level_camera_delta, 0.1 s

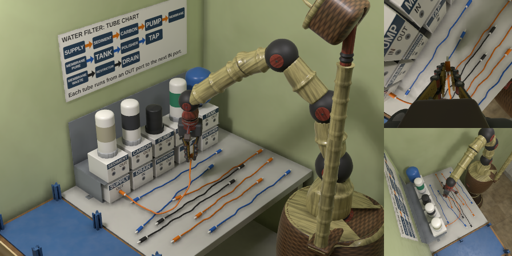R -3 1272 1977, 2 98 18, 100 -1 -9, 12. Camera 1418, 0 50 87, 100 0 0

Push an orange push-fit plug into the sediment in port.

R451491462499477500488
